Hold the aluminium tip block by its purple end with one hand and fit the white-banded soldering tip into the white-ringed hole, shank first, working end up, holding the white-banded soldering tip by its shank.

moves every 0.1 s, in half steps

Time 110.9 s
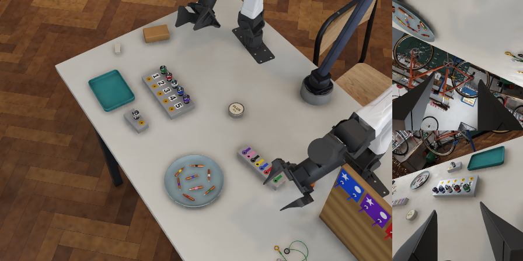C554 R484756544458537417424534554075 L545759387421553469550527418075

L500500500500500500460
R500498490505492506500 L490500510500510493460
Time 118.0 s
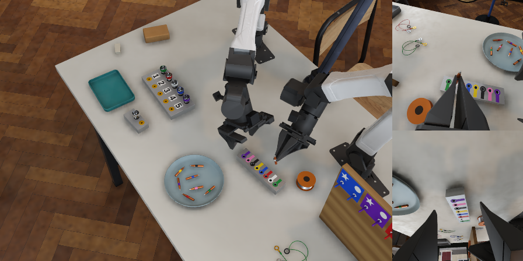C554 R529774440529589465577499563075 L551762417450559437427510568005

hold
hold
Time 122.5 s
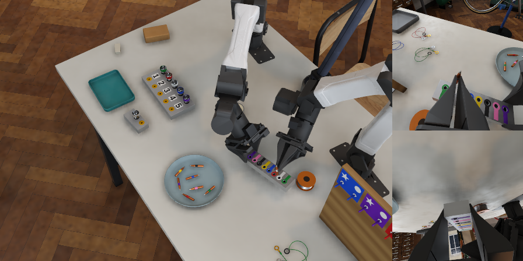C554 R535778430553573458572487569040 L551761408458553426418513556005

L508524504
L508522504502500503500
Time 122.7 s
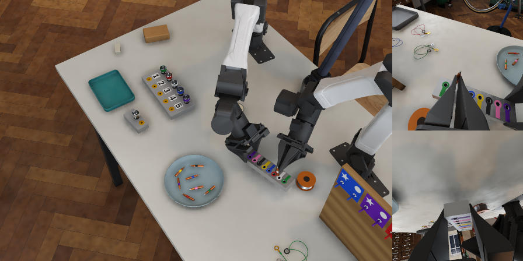C554 R535778430553573458572487569040 L552764409457553427418511556005

L507520502501500504500
L504514502
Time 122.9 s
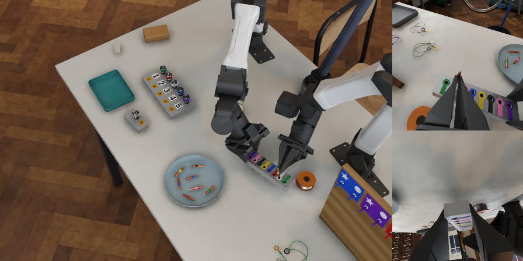C554 R535778430553573458572487569040 L552765409457553427418511556005

L503510500
L501504502501500502500
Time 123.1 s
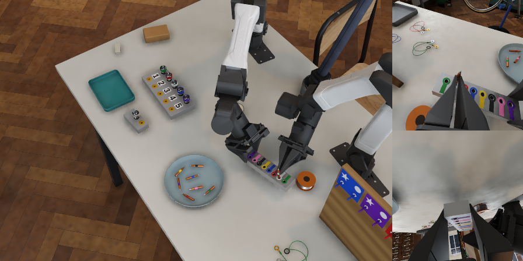C554 R535778430553573458572487569040 L553766409456553427418510556005

L500502500
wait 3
L501498502
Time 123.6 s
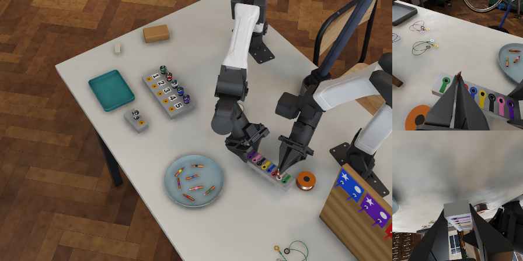C554 R535778430553573458572487569040 L553766409456553427418509556005

L502500503
hold
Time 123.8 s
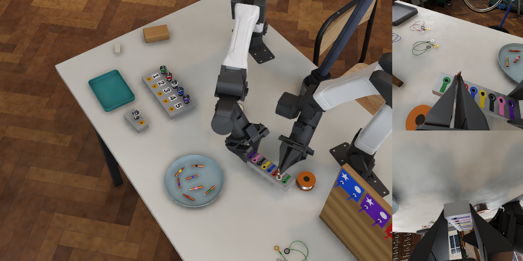C554 R535778430553573458572487569040 L553766409456553427418509556005

L500502503
L501506502
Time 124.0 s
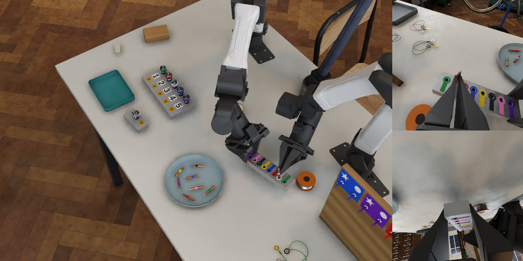C554 R535778430553573458572487569040 L553767409456553427418509556005

L501508502
hold
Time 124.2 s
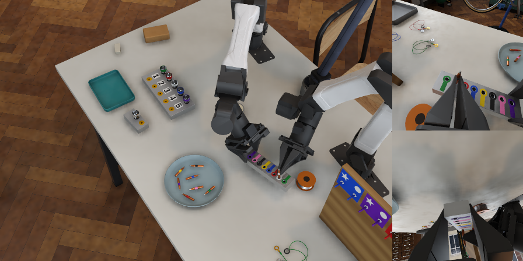C554 R535778430553573458572487569040 L553767409456553427418509556005

L498504501
hold
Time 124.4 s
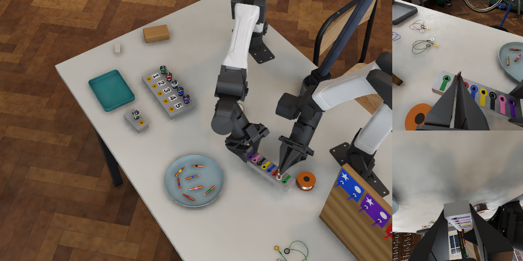C554 R535778430553573458572487569040 L553767410456553427418509556005

hold
hold
L501504502
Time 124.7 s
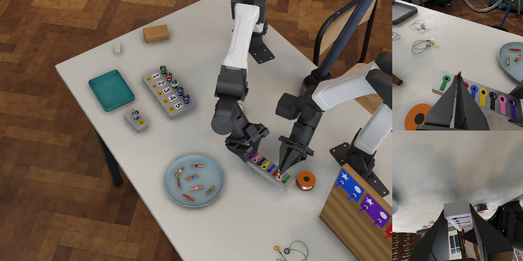C554 R535778430553573458572487569040 L553768410456553427418510556005

L501506502
L501508502
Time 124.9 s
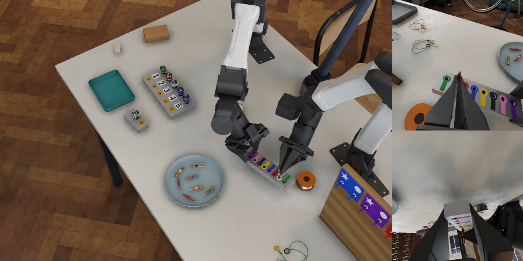C554 R535778431553574458572487569040 L553768410456553427418509556005

L503510500
L503512500
